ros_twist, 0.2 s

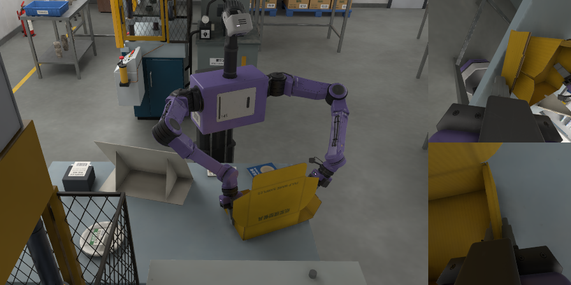R 484 -163 845, 44 -1 -90, -3 -100 0, 14. L 483 210 871, -2 -54 -84, -2 -84 54, 0. Base. Camera 1502 -722 2047, -75 34 -56, 40 92 1

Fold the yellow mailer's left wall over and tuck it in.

right_twist: {linear: {x: 0.000, y: 0.000, z: 0.000}, angular: {x: 0.00, y: 0.00, z: 0.00}}
right_gripper: {position: 0.012}
left_twist: {linear: {x: -0.002, y: -0.075, z: 0.073}, angular: {x: 0.14, y: -0.01, z: 0.01}}
left_gripper: {position: 0.000}
cmd_vel: {linear: {x: 0.000, y: 0.000}, angular: {z: 0.00}}
